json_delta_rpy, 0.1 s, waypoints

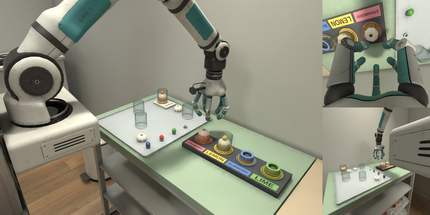R 641 -57 126, 0 0 -100, 85 52 0, 61, tips 0 -39 146, 37 -12 146, 23 31 147, -23 31 147, -37 -12 146. Base. Camera -27 -618 581, 54 71 -45, 80 -60 0

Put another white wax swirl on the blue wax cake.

{"arm": {"position": {"x": 16.4, "y": 74.0, "z": 0.0}, "rotation": {"roll": 0.2, "pitch": -0.2, "yaw": 4.0}, "thumb": {"thumb_x": 0.0, "thumb_y": 0.6, "thumb_z": -0.1}, "index": {"index_x": -0.4, "index_y": -0.6, "index_z": -0.1}, "middle": {"middle_x": 0.0, "middle_y": 0.2, "middle_z": -0.1}, "ring": {"ring_x": 0.0, "ring_y": 0.2, "ring_z": -0.1}, "little": {"little_x": -0.2, "little_y": 0.0, "little_z": -0.1}}, "base": {"forward": 0.3, "left": -0.4, "turn_left": 0.0}}
